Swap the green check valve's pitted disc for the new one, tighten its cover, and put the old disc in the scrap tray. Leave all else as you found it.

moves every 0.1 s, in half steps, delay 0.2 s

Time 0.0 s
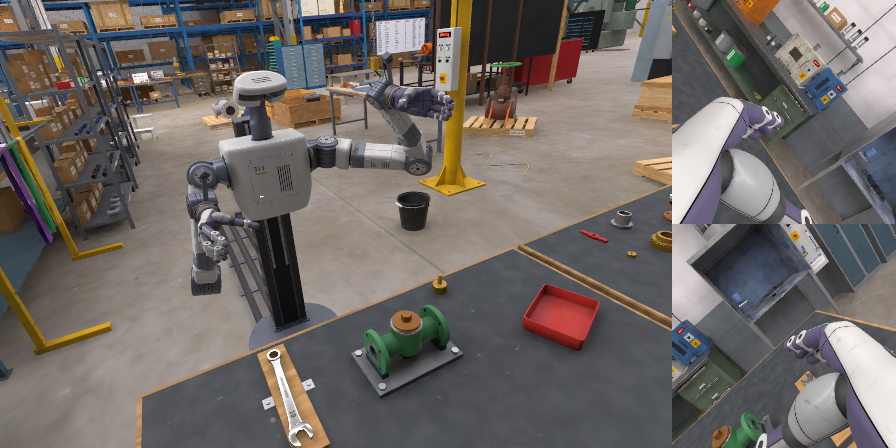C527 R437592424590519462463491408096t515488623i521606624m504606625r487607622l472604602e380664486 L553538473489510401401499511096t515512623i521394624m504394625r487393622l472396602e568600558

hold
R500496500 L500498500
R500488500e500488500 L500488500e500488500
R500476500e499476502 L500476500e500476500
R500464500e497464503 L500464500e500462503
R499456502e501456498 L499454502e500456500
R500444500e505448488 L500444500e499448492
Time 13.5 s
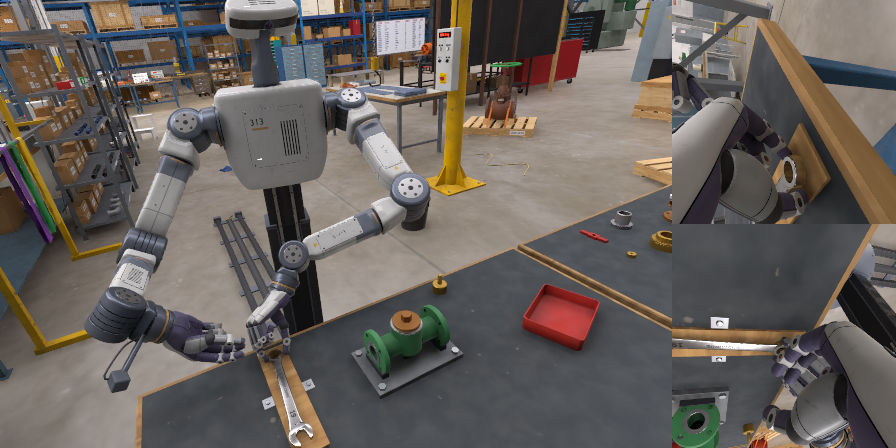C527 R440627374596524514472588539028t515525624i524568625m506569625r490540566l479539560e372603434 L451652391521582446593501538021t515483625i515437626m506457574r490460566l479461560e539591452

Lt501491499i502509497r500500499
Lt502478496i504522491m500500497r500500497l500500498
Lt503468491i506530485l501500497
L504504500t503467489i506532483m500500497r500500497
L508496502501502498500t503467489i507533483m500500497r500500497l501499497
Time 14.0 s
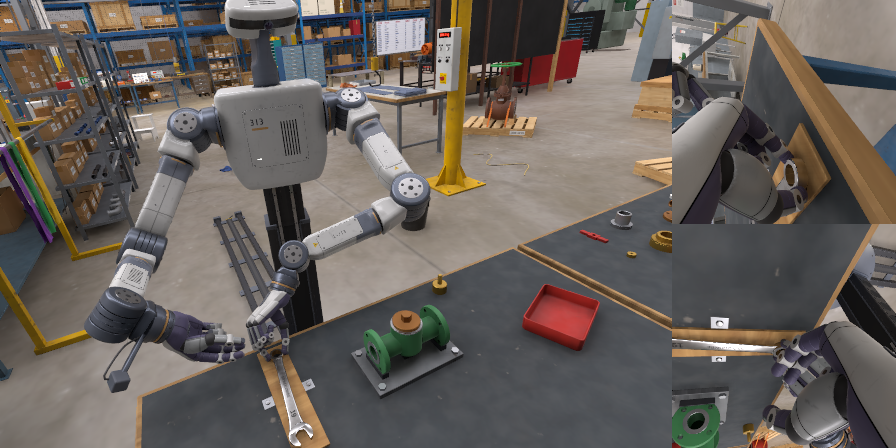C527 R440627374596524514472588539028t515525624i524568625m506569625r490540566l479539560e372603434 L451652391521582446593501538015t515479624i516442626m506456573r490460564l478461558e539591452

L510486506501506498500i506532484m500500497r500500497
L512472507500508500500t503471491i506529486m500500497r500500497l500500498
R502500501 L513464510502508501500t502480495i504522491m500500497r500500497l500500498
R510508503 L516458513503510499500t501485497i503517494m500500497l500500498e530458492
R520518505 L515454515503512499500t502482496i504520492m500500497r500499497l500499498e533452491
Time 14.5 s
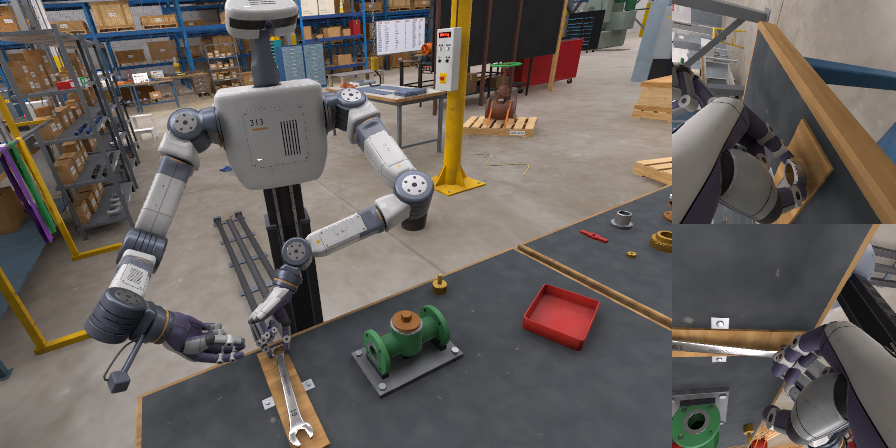C527 R441627374596524514472588539028t515525624i524568625m506569625r490540566l479539560e372603434 L453649392519582446594501535014t515478624i516442626m506456569r490460560l479460555e542588452

R529528505502502501500 L516452516503512502500t502478494i504523490m500500497l500499498e534450492
R533530507 L516452516503514502500t502474493i504526488e533448493
R531528506 L516454516504512500500t502472491i502529486m500499498r499499499l500499499e530452496
R525524505 L513458514504512500500t504469490i504531484
R520520505 L510464515504510500500t504467489i506532483r499498499
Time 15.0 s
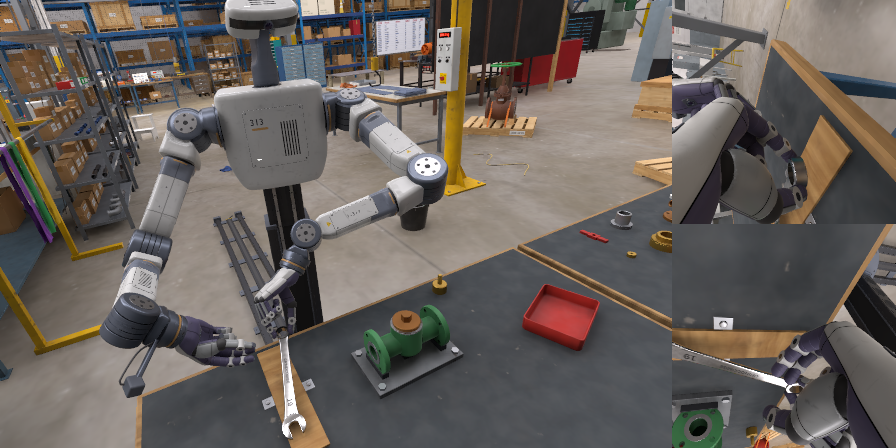C527 R446632374596524513472587540028t515525624i524568625m506569625r490540566l479539560e376605435 L457638396513583446597501525014t515478624i518442626m506456564r491459557l478459552e550577450

R519516504 L508470511503508502500i506532484
L506482506
R504504500499500502500
L500498500
R500500500
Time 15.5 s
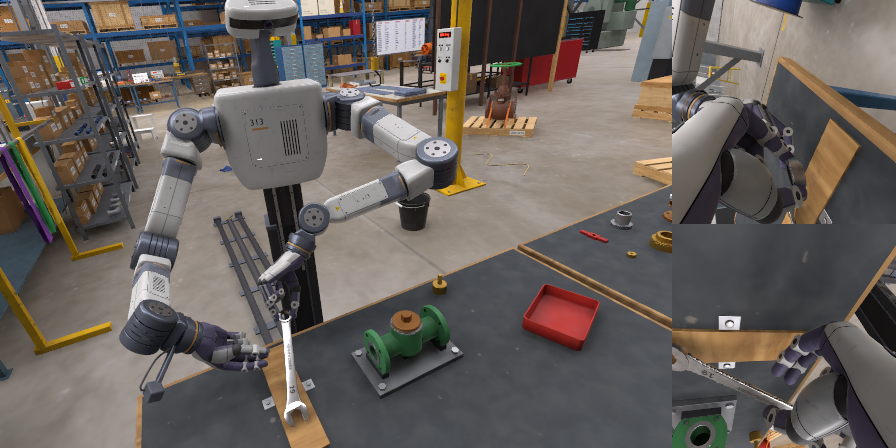C527 R451637375596525513472587540028t515525624i524568625m506569625r490540566l479539560e379606435 L459630399508585448598501518014t515478624i516442626m506455563r490457556l478458551e555568450

hold
R505502503 L500500500498500499500
R515508506498502499500
R526512507
R532514509497502498500
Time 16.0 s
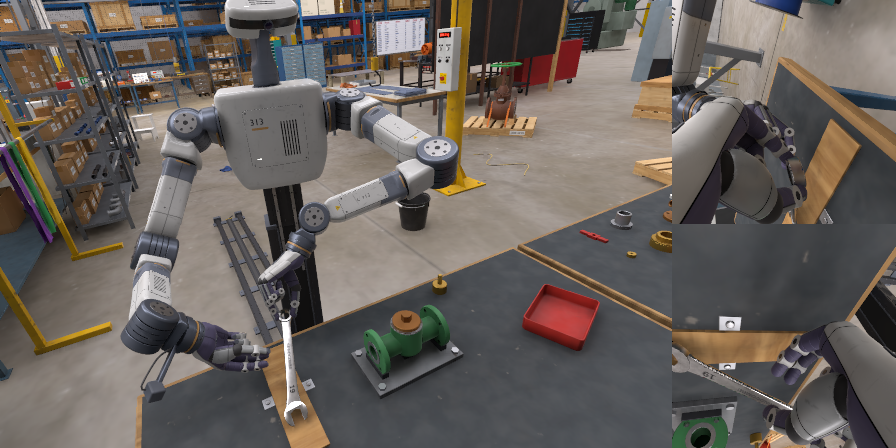C527 R451637376596525513472587540028t515525624i524568625m506569625r490540566l479539560e379607435 L459630399509585448598501518014t515478624i516442626m506455563r490457556l478458551e555569450

R535512508
R533512507
R529510505 L500498500
R525508505
R519504504
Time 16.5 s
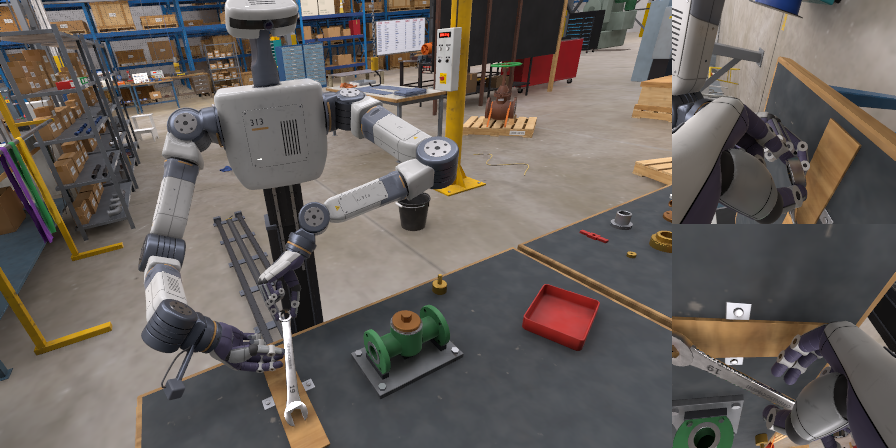C527 R458640377596524512473588539028t515525624i524568625m506569625r490540566l479539560e383608436 L459630399509585448598501518014t515478624i516442626m506455563r490457556l478458551e555569450

hold
hold
hold
Rt500506500i500495500m500496500
hold
Rt500505500i500495500m500496500
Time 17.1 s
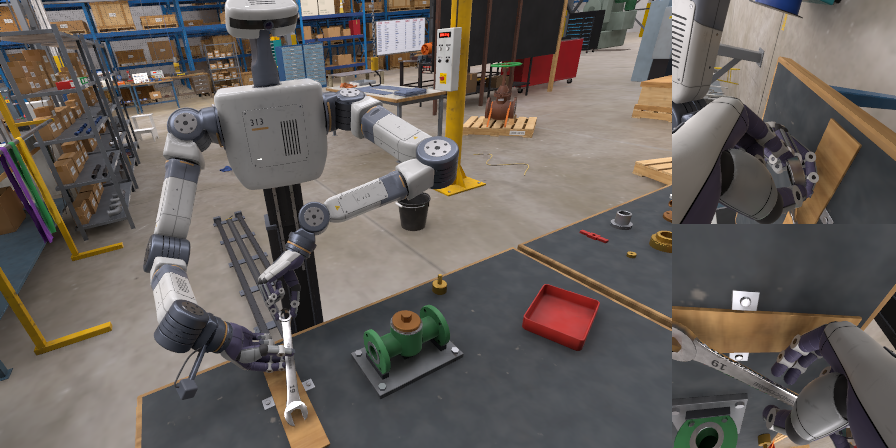C527 R462641378596524511473588539028t515525624i524568625m506569625r490540566l479539560e385609436 L459630399509585448598501518014t515478624i516442626m506455563r490457556l478458551e555569450

Rt500504500i500495500m500496500
Rt500504500i500495500m500496500
Rt500504500i500495500m500495500
Rt500505500i500495500m500495500
Rt500505500i500495500m500495500
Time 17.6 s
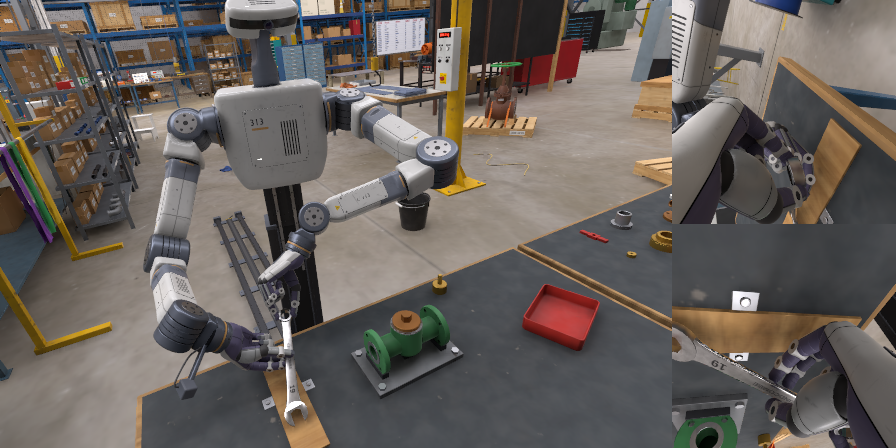C527 R462641378596524511473588539012t515534624i524559625m506561625r490540566l479539560e385609436 L459630399509585448598501518014t515478624i516442626m506455563r490457556l478458551e555569450

Rt500505500i499495500m500495500
Rt500500499i499499500m500495500
Rt501509497i498494498m500496498
Rt503528487i497485493m499489493r500500498l500500498
Rt506543475i495478489m498481488r500500497
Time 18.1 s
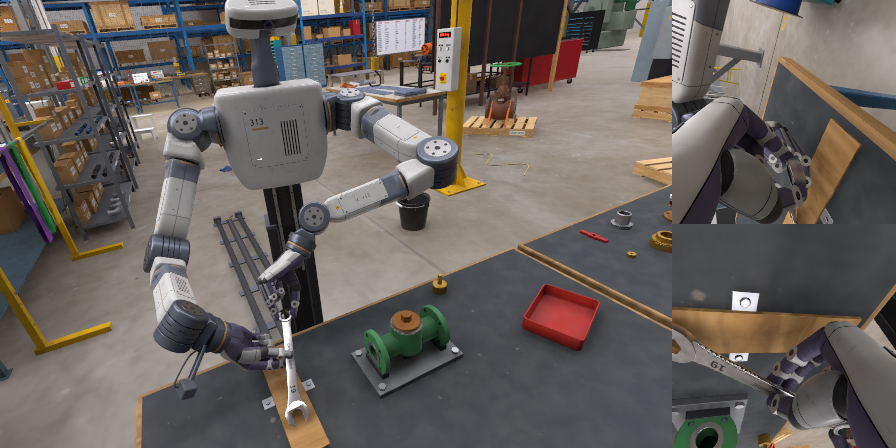C527 R462641378596525511473588539004t515537625i524555626m507555626r490540566l479539560e385609436 L459630399509585448598501518014t515478624i516442626m506455563r490457556l478458551e555569450

Rt508546470i494476487m498479486l500500497
Rr500500497
Rr500500497l501500498
Ri494475487r500500497l501501498
Rm499478486r500500497l500501498
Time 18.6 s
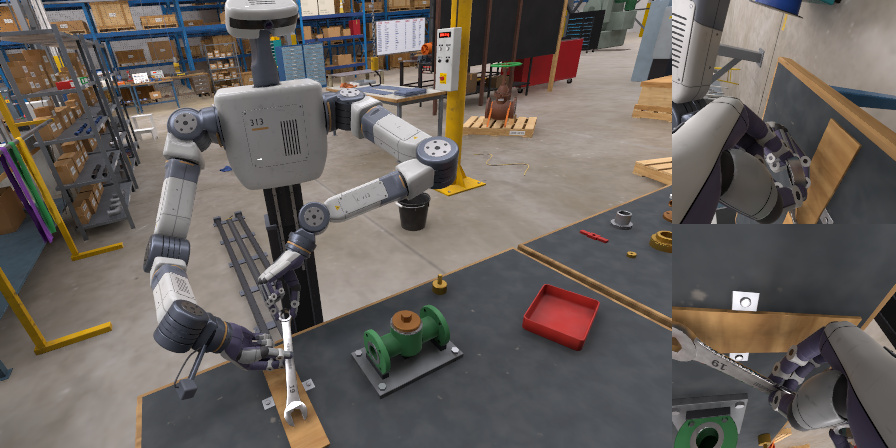C527 R462641378596524511473588539000t515540624i524554625m506555625r490540561l479540556e385609436 L459630399509585448598501518014t515478624i516442626m506455563r490457556l478458551e555569450

hold
Rt508544471i494475486r500501497l500500498
Lt502483496i503517494
Rl500501498 Lt500501500i500501500
Rt507544471r499501499 Lt500502500i499498500
Lt500504500i499497499
Lt500508500i499485499m500500502r500501502l500501501
Rr500501499l500500499 Lt499511500i499480498m500503504r501503503l500500503
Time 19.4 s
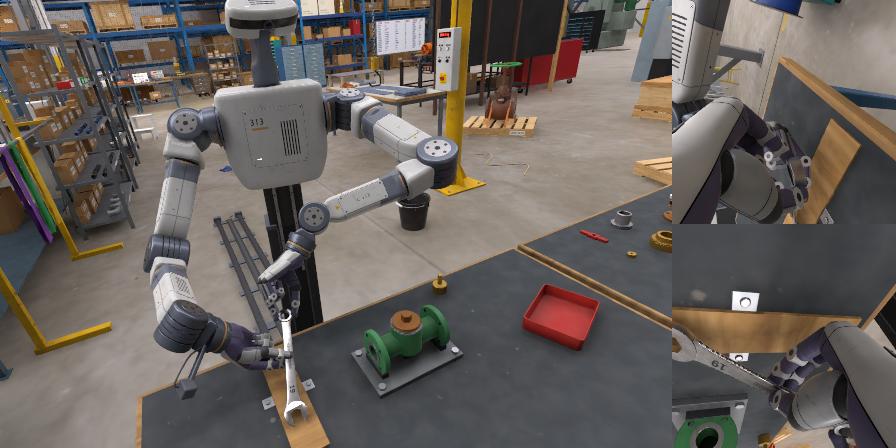C527 R462641378596525511473588539000t515540624i524554625m506555625r490542557l478541552e385609436 L459630399509585448598501518018t516480625i516440627m506455563r490457556l478458551e555569450

Lt499504500i499487499m500500505r500502506l500501503
Lt500496500i500496500m500500506r500501504l501502506
L500486504m500500506
L498460512i500502500m500500505r500500502l500500503
L506436517502500501500t500498500i500501500m500500503r500500502l500500502
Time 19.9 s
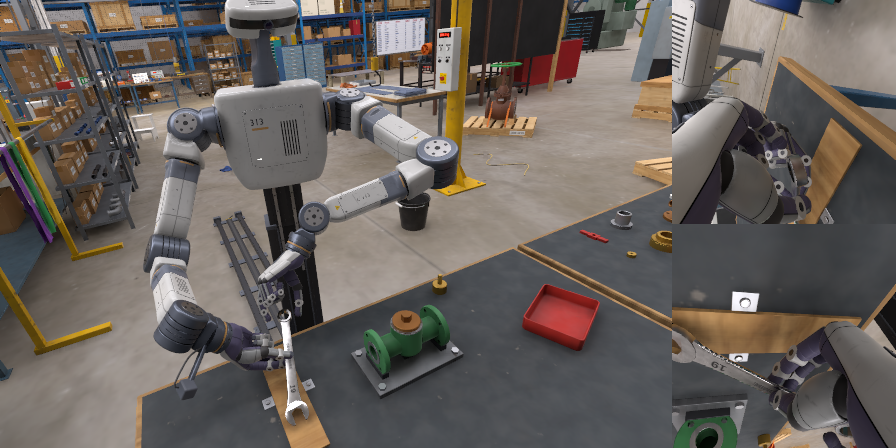C527 R462641378596525512473588539000t515540624i524554625m506555625r490542556l478542551e385609436 L459630399509585448598501518031t515485625i515422625m506456570r490460561l478460556e555568450

L521422516505498503500m500500502r500500502
R500486500 L552422502510494506500r500500502
R502464501 L590434479517490510500r500500502
R509444509495498497500 L619450463519488515500r500500502e576426561
R524436527489496496500 L632462457515488518500e573440571
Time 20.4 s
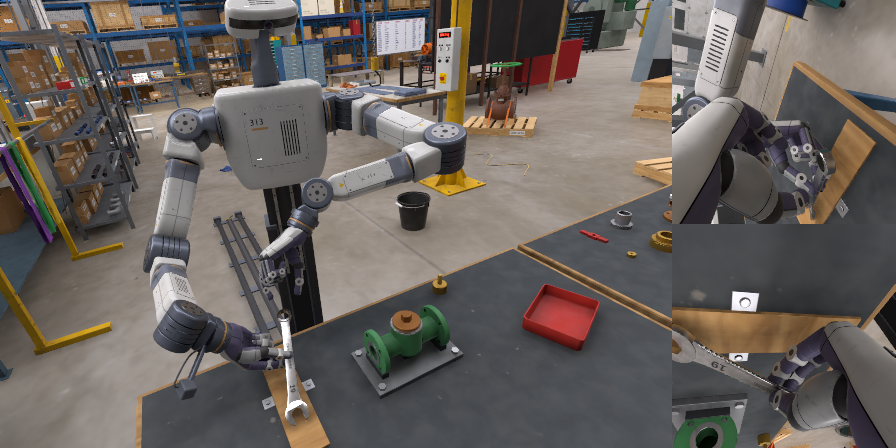C527 R462639378596524512473588539000t515540624i524554625m506555625r490542556l478542551e384608436 L465614401508587452598502520028t515483625i515423625m506457574r490460565l478461559e565555454

R539438549481492494500 L636470454508488518500e565458573
R553446569474490490500 L636480457504490518500e557488575
R561452584470490488500 L638488458499490518500e549516576
R565454593469490485500 L640496459496492519500e541536574
R564464598473494487500 L639506465493494517500e532546566
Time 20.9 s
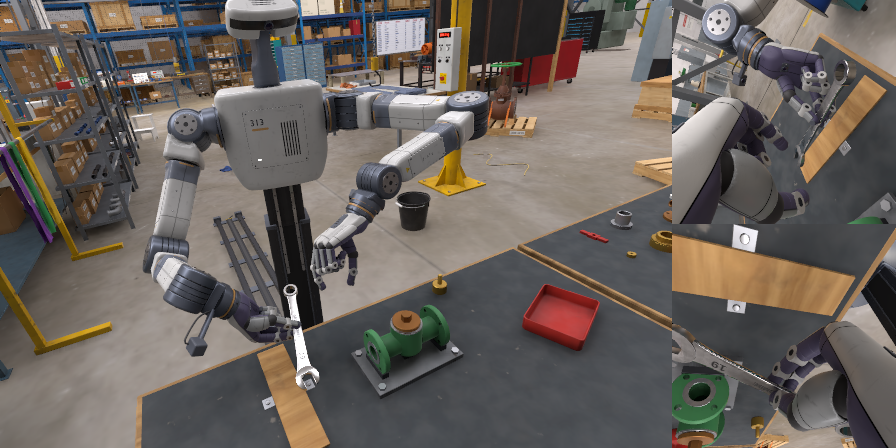C527 R470625388597521513476594524000t515540624i524554625m506555625r490542556l478542551e383612442 L498606390499592460594515530028t515483625i515424625m506457574r490460566l478461559e581547472

R564472598477498487500 L634512469489496515500
R569486594483504490500 L622518479490498510500
R577498580487506495500 L607522489490502506500
R581508564491506500500 L589524501488506500500
R583512549495504502500 L573528513489508496500e507518529
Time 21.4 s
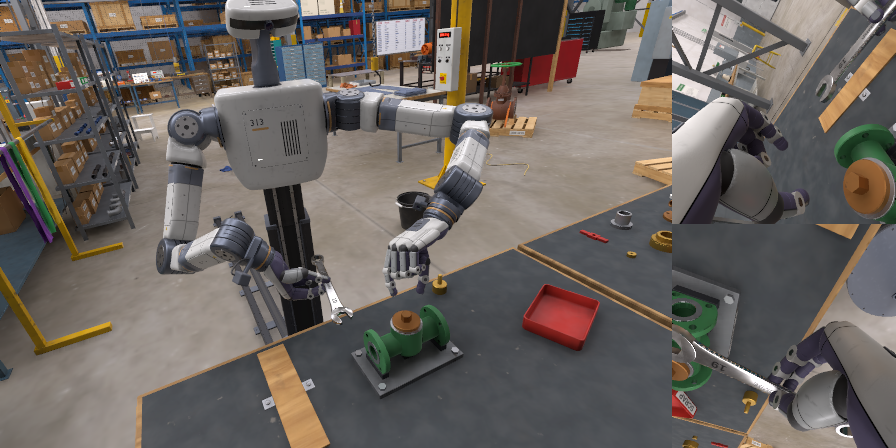C527 R488618412598515511484599503000t514540624i524554625m506555625r490542556l478542551e387620453 L531608382489588454590529533028t515483625i515424625m506457574r490460566l478461559e586559486

R577514538497504505500 L549522516492508493500
R568514529497504505500 L522512510
R558512523497502505500
R548510517498502503500e538498498 L498500499
R533506514
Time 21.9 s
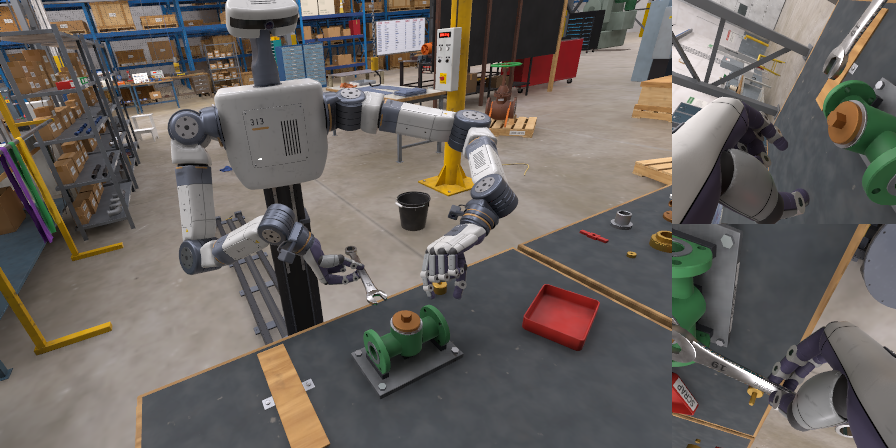C527 R507621422598518506482598500000t514540624i524554625m506555625r490542556l478542551e401622456 L544612384488585449592528526028t515483625i515424625m506457574r490460566l478461559e587562491

R517502507499500502500
Rt507543472i493474486r500501500
hold
hold
R505510498501506498500
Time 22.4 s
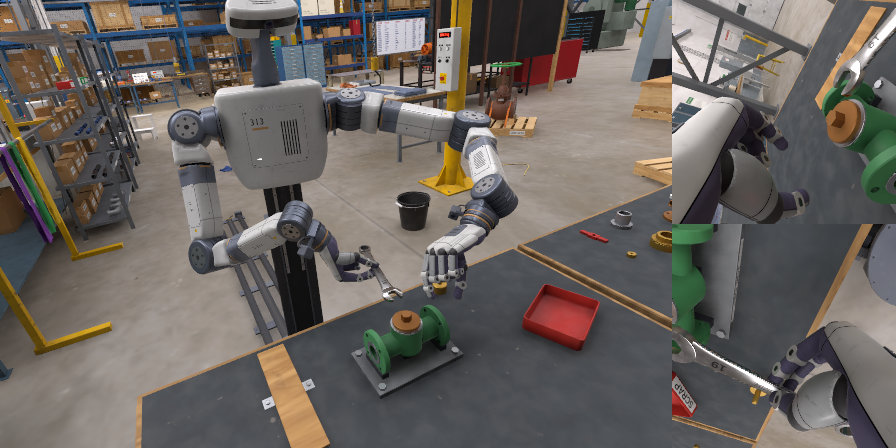C527 R513622425598520506480598499000t514540624i524554626m506555625r490543556l478542551e404622456 L544612384488585449592528526028t515483625i515424625m506457574r490460566l478461559e587562490

R511518497500510496500
R515518490502510497500
R513510480
R511506472
R511506472
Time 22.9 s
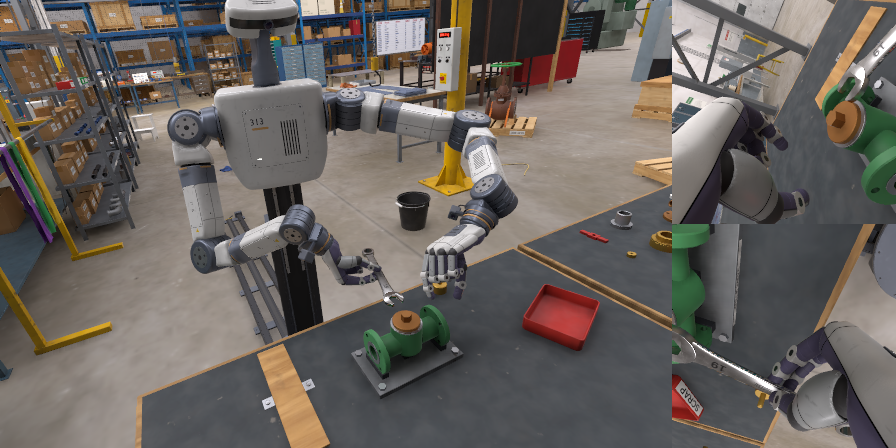C527 R514625423598518501482598501000t514540624i524554626m506555625r490543556l478542551e405623458 L544612384488585449592528526028t515483625i515424625m506457574r490460566l478461559e587562490

R510506474
R511504476
R509502480
R510500483
R506502485
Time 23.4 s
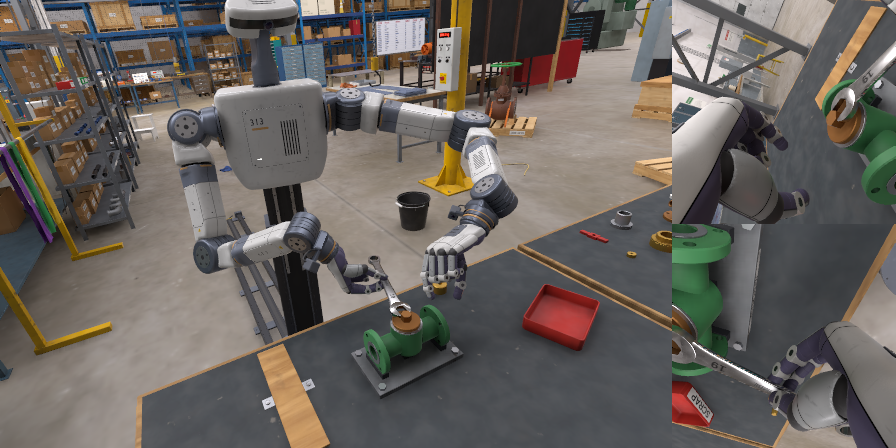C527 R517627416598518501482598501000t514540624i524554626m506555625r490543556l478542551e409621455 L544612384488585449592528526028t515483625i515424625m506457574r490460566l478461559e587562490

R505502487
hold
hold
hold
R491498495498490499500
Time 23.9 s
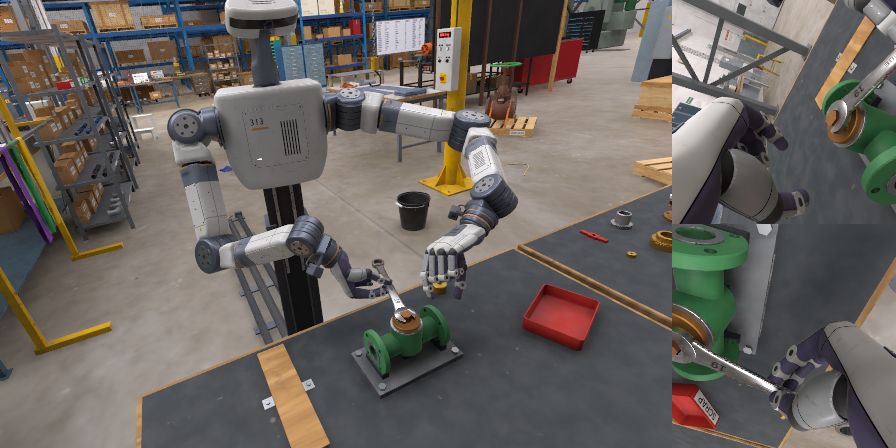C527 R519627413598518501482598501000t514540624i524554626m506555625r490543556l478542551e410620454 L544612384488585449592528526028t515483625i515424625m506457574r490460566l478461559e587562490

R482500492498480499500
R474500485500474500500
R472500484499472502500
R469498482500472500500e480480461
R467498481500472500500
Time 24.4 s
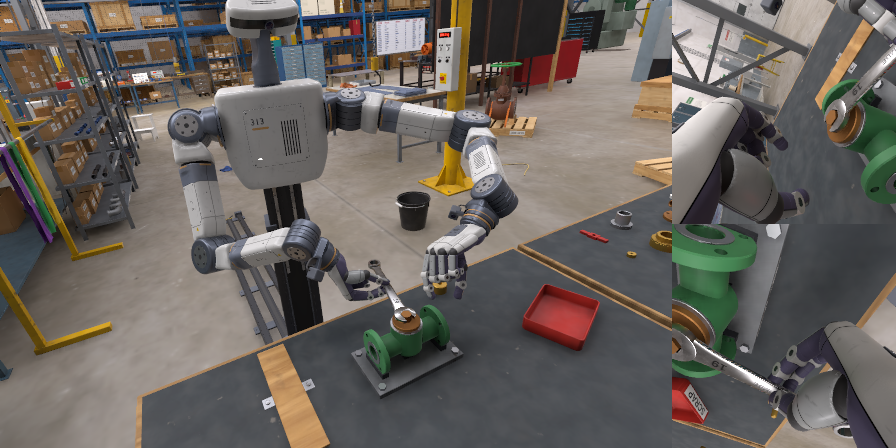C527 R517627413598518511482598499000t514540624i524554626m506555625r490543556l478542551e408619450 L544612384488585449592528526028t515483625i515424625m506457574r490460566l478461559e587562491

R468500480500474500500
R467500477499474502500
R466500474500474500500
R467500473500472500500
R472500473500472500500
